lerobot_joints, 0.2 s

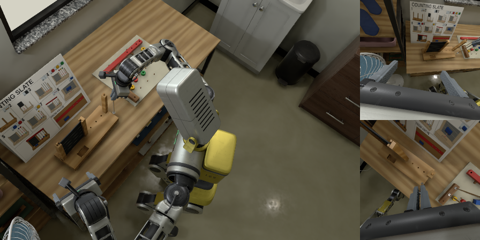R joints 83 44 -59 117 -94 102 37, 423 -144 1038, 25 16 -95, 53 -85 0, 5. L joints 80 74 -30 113 -75 97 7, 397 302 1186, 52 -37 -77, -58 -81 0, 110. Torso joints 378. Base. Camera 177 506 2232, -5 -47 -88, -95 -25 18
{"right_j1.pos": 82.6, "right_j2.pos": 44.5, "right_j3.pos": -59.2, "right_j4.pos": 116.9, "right_j5.pos": -94.3, "right_j6.pos": 101.6, "right_j7.pos": 37.1, "right_grip.pos": 4, "left_j1.pos": 79.5, "left_j2.pos": 74.3, "left_j3.pos": -29.7, "left_j4.pos": 112.9, "left_j5.pos": -75.3, "left_j6.pos": 97.1, "left_j7.pos": 7.3, "left_grip.pos": 100, "t1.pos": 377.9, "forward.pos": 0.0, "left.pos": 0.0, "turn_left.pos": 0.0}

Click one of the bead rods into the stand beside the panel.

{"right_j1.pos": 83.8, "right_j2.pos": 35.6, "right_j3.pos": -61.6, "right_j4.pos": 106.5, "right_j5.pos": -97.0, "right_j6.pos": 99.6, "right_j7.pos": 28.0, "right_grip.pos": 0, "left_j1.pos": 79.5, "left_j2.pos": 74.4, "left_j3.pos": -29.7, "left_j4.pos": 112.9, "left_j5.pos": -75.3, "left_j6.pos": 97.0, "left_j7.pos": 7.2, "left_grip.pos": 100, "t1.pos": 377.9, "forward.pos": 0.0, "left.pos": 0.0, "turn_left.pos": 0.0}
